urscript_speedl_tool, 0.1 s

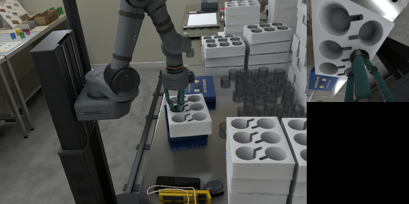R 29 664 1018, -1 100 -1, -43 -1 -90, 27. Base. Camera 796, -5 50 86, 99 11 0

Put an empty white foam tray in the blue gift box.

speedl(in_tool([-0.032, -0.030, 0.079, 0.00, 0.00, 0.00]), a=5)
rq_move(200)
set_base([0.000, 0.000, 0.00])
